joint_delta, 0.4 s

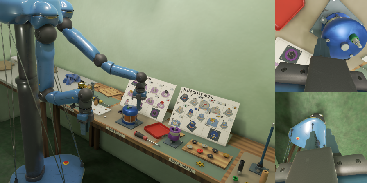R joints 34 -9 121 0 -112 -14, 318 -378 129, 0 0 -100, -35 -94 0, 24. L joints -24 49 36 0 -85 -82, 639 -29 133, 0 0 -100, -96 26 0, 0. Torso joints 749. Base. Camera 491 -1579 862, 8 93 -36, 100 -5 8

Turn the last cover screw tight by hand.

R501499501500500499500 L479501498499500521500 B500500500
